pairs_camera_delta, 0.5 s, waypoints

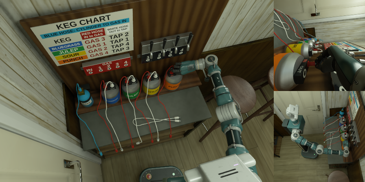R 232 -134 1176, -64 -13 76, -73 42 -54, 0, tips 14 37 125, 24 50 126, 6 53 126, -10 41 61, -22 40 56. Base. Camera 2057, 0 -42 -91

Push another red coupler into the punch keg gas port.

position x=+4 y=+3 z=-1 rotation rx=-0.2 ry=+0.2 rz=+0.0 grip=+28 thumb thumb_x=+1 thumb_y=-12 thumb_z=-1 index index_x=-1 index_y=+18 index_z=-1 middle middle_x=+0 middle_y=+16 middle_z=-1 ring ring_x=-1 ring_y=+0 ring_z=+3 little little_x=+0 little_y=+0 little_z=+2 | base forward=+0 left=+0 turn_left=+0.0
